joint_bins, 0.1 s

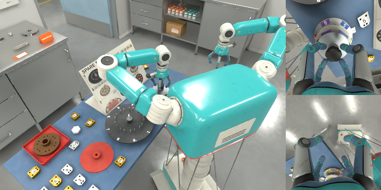R joints 110 86 -95 131 -69 79 108, 337 -286 168, 0 0 -100, -71 71 0, 71, tips 0 -42 123, 42 0 123, 0 42 123, -42 0 123. L joints 94 48 -72 123 -80 87 147, 339 110 132, 1 0 -100, 61 79 0, 49, tips 0 31 123, 31 0 123, 0 -31 123, -31 0 123. Torso joints 410. Base. Camera -421 544 908, 66 -28 -70, -40 -91 -2

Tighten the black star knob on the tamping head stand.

128 128 128 128 128 128 128 144 128 128 128 128 128 128 128 128 128 128 128 128 128 128 128 128 128 128 136 99 128 128 128 128 128 128 128 128 128 128 128 128 128 128 128 128
